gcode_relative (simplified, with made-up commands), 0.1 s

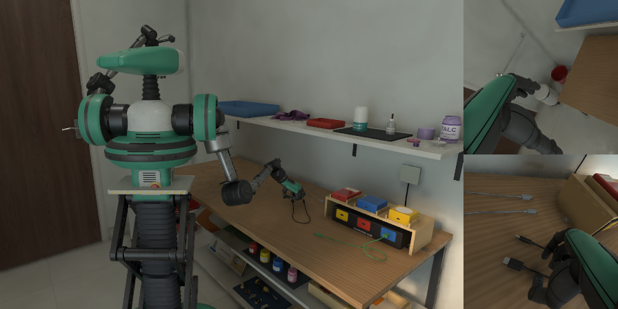R 295 -593 27, 23 -4 -97, -20 -98 0, 14, tips 17 26 106, 17 68 108, 7 43 74, -10 40 66, -21 39 60. L 484 77 625, 0 0 -100, -100 0 0, 96, tips 15 12 123, 21 -106 124, 4 -106 125, -13 -107 122, -28 -104 102. Base. Camera -1097 -319 636, 97 2 -26, 2 -100 -1

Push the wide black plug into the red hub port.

T1 G91 G1 X4.3 Y-1.2 Z-6.3 A0.0 B0.0 C0.3 S14.3
